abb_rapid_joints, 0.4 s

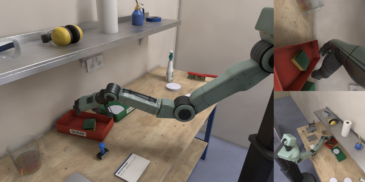R joints -74 44 65 -23 -58 -23, 390 752 120, 63 4 -78, 3 100 7, 80, tips 19 6 149, 28 106 150, 5 106 150, -16 106 145. Torso joints 684. Camera -588 652 742, 87 -15 -46, -17 -98 0
MoveAbsJ [-74.1,43.7,64.5,-22.8,-57.8,-23.2], vmax, fine, tool0;
g_MoveTo 80.2;
Set_thumb [19.4,6.4,148.5];
Set_index [27.5,105.6,149.9];
Set_middle [5.1,105.7,150.0];
Set_ring [-16.3,106.4,145.2];
Set_torso [683.6];

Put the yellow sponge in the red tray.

MoveAbsJ [-74.8,37.6,83.9,-21.2,-70.9,-28.2], vmax, fine, tool0;
g_MoveTo 103.4;
Set_thumb [19.2,-6.0,148.6];
Set_index [27.6,118.4,150.0];
Set_middle [5.1,118.3,150.1];
Set_ring [-16.4,119.1,145.3];
